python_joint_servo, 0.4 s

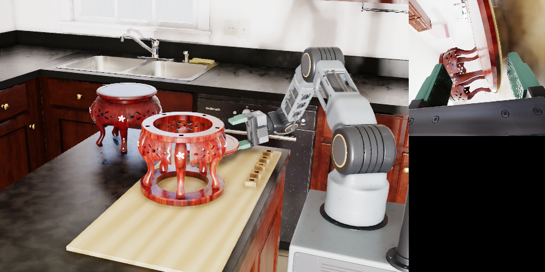R joints 62 57 83 75 89 129, 455 -346 986, 76 62 -17, -13 -11 -98, 78. Torso joints 548. Base. Camera 56 1137 1519, 30 -89 -33, -94 -33 2
arm.servo_j([1.073, 0.996, 1.443, 1.318, 1.556, 2.254])
arm.gripper.move(0.078)
torso.move(0.548)
base.move(0.000, 0.000, 0.000)

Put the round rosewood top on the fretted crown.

arm.servo_j([1.055, 0.993, 1.455, 1.333, 1.541, 2.249])
arm.gripper.move(0.038)
